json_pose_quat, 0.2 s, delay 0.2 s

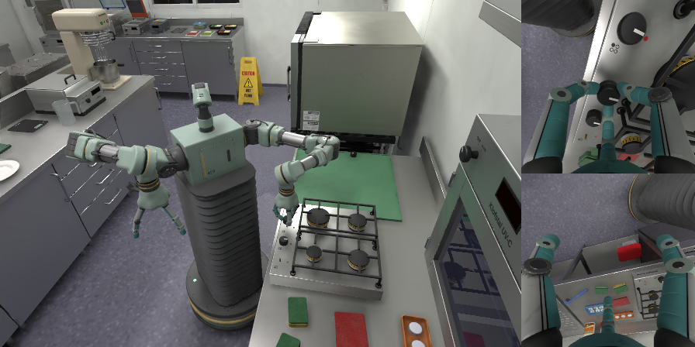R 416 -347 352, 0 0 -100, 0 100 0, 142, tips 0 -82 147, 71 41 147, -71 41 147. L 437 125 116, -1 2 -100, -10 99 2, 27, tips 0 22 145, 19 -11 145, -19 -10 145. Base. Camera 1221 -453 1080, -69 41 -60, 54 84 -5
{"right": {"position": [0.416, -0.347, 0.352], "rotation": [0.000, -0.001, -1.000, -0.001], "gripper": 0.142, "thumb": [0.000, -0.082, 0.147], "index": [0.071, 0.041, 0.147], "middle": [-0.071, 0.041, 0.147]}, "left": {"position": [0.437, 0.125, 0.116], "rotation": [0.006, 0.049, -0.999, -0.012], "gripper": 0.027, "thumb": [0.000, 0.022, 0.145], "index": [0.019, -0.011, 0.145], "middle": [-0.019, -0.010, 0.145]}, "base": [0.000, 0.000, 0.000]}

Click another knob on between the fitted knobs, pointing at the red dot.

{"right": {"rotation": [0.001, -0.001, -1.000, -0.001]}, "left": {"position": [0.438, 0.124, 0.098], "rotation": [0.007, 0.039, -0.999, -0.014], "gripper": 0.013, "thumb": [0.000, -0.009, 0.125], "index": [-0.019, 0.012, 0.112], "middle": [0.020, 0.012, 0.112]}}
